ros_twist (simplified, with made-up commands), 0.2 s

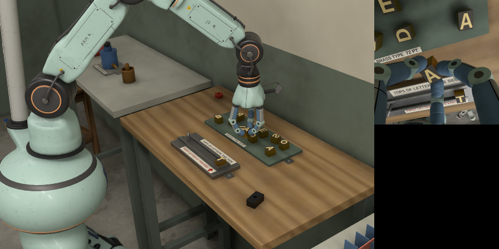R 440 -275 84, -1 2 -100, -74 -67 -1, 18, tips 0 -22 146, 7 4 145, -17 11 146. Base. Camera -289 -1203 756, 43 76 -48, 85 -53 -8

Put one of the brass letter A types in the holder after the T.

twist: {linear: {x: -0.216, y: 0.054, z: -0.002}, angular: {x: 0.03, y: 0.00, z: -0.53}}
gripper: {position: 0.003}
thumb: {thumb_x: 0.000, thumb_y: 0.000, thumb_z: 0.000}
index: {index_x: 0.000, index_y: 0.000, index_z: 0.000}
middle: {middle_x: 0.000, middle_y: 0.000, middle_z: 0.000}
cmd_vel: {linear: {x: 0.000, y: 0.000}, angular: {z: 0.00}}
